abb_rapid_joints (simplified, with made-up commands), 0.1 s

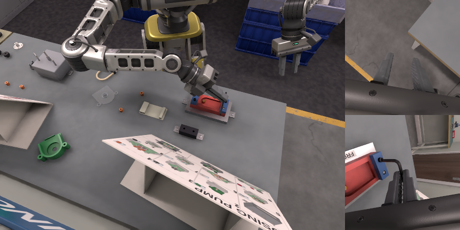R joints 86 30 -89 109 -121 36 -58, 475 78 109, 41 74 -53, 25 47 85, 4. L joints 72 82 -60 130 -107 91 44, 395 346 102, 40 14 -90, 0 -99 -16, 34. Torso joints 290. Base. Camera 838 -137 673, -50 6 -86, 16 99 -2
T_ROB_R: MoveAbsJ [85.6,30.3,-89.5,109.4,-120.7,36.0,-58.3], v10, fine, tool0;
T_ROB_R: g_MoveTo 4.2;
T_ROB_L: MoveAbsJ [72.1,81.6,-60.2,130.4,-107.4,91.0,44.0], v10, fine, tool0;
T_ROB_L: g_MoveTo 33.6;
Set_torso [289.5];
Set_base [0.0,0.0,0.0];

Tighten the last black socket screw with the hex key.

T_ROB_R: MoveAbsJ [86.1,32.1,-86.9,104.4,-93.9,37.3,-88.2], v200, fine, tool0;
T_ROB_R: g_MoveTo 0.4;
T_ROB_L: MoveAbsJ [66.9,81.2,-54.7,130.4,-107.9,91.7,43.7], v300, fine, tool0;
Set_base [-0.1,0.0,0.0];
